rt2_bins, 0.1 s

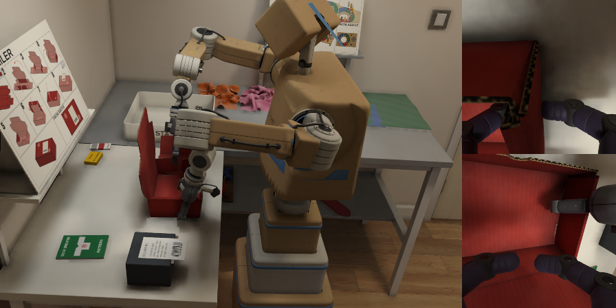R 392 10 920, 8 43 -90, -8 90 43, 13, tips 0 -26 130, 0 3 130. L 369 116 807, 28 -7 -96, 0 100 -7, 4, tips 0 9 128, 0 -12 129. Base. Camera 297 1190 1680, -6 -85 -52, -100 3 6

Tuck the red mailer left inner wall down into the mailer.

0 130 146 128 139 125 132 246 128 130 128 128 128 128 128 128 128 128 128 128 255 128 128 128 128 128 128 128 128 128
